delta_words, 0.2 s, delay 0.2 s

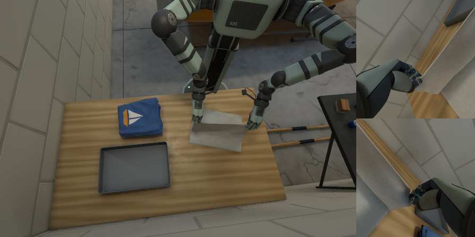R 125 830 309, -3 97 -22, -6 -22 -97, 0, tips 13 38 102, 18 43 104, 3 47 106, -10 42 102. L 379 817 276, -4 98 -22, 23 22 95, 0, tips 13 -38 101, 18 -49 104, 3 -50 104, -11 -47 102. Base. Camera 982, 3 94 35, 100 -3 0

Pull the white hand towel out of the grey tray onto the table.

R right 4 down 30 away 30 tipnear 4t502509496i499495498m501496498r500500500 L right 6 down 33 away 32 tipnear 4 tipleft 1t502492497i499508497m500501500r500500500 B500500500
